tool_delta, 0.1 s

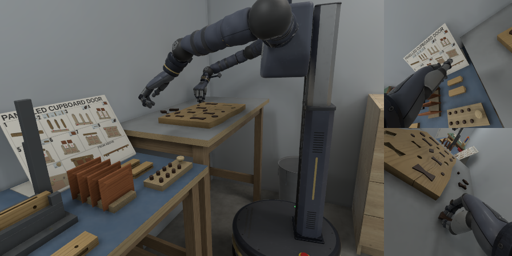R 52 268 1616, -4 100 -6, -58 -8 -81, 8, tips 15 36 124, 23 60 125, 6 58 125, -10 40 59, -21 40 54. L -122 160 864, 0 100 0, 95 0 -30, 0, tips 64 -96 80, 23 -81 105, 5 -84 111, -13 -78 106, -32 -69 91. Base. Camera 1133, -1 27 96, 100 5 0

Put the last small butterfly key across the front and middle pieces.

R513512475500500500492t501511496i500495498m500494498r500501499l500500499 L500500500t499500500i500500500m500500500r500500500l500499501 B500500500
